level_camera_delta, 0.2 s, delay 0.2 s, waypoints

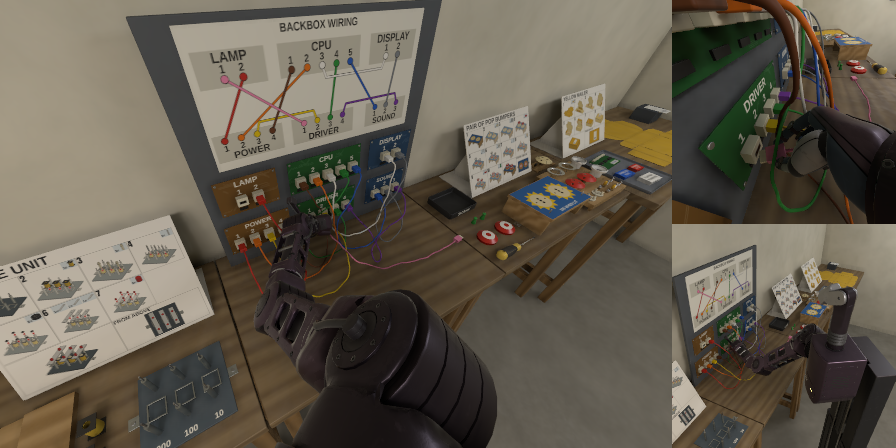R -66 610 651, -31 73 60, 92 9 38, 3, tips 5 30 104, 20 52 107, 6 38 52, -8 36 47, -19 35 43. Base. Head -65 43. Camera 1578, 0 68 73, 100 0 0

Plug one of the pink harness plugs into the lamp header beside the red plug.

R516499472506495491497t508510498i495487495m500500501r500500500l500499501 B500500500 E502500
